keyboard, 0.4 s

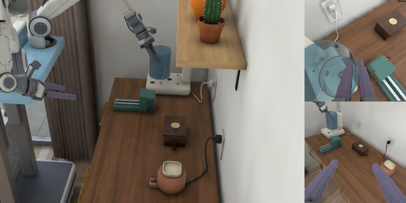R -305 801 1194, 71 49 51, 62 -7 -78, 80. L 43 970 1745, 49 81 -32, -55 0 -84, 11. Camera 1957, 1 57 82, 100 -2 0

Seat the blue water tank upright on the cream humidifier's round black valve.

L> d31 f14 w67 q6 x11
